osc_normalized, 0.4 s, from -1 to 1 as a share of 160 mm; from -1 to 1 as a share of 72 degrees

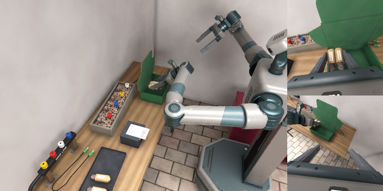R 467 -290 1105, 63 21 -74, 36 -93 5, 128. L 698 17 931, 76 1 -65, 1 -100 0, 64. Base. Camera 383 1037 1769, 27 -70 -66, -94 -35 -1

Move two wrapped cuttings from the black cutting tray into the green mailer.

[-0.001, -0.002, 0.000, 0.000, 0.000, 0.000, -1.00, 0.024, -0.509, -0.014, 0.000, 0.007, -0.011, 0.04, 0.000, 0.000, 0.000]
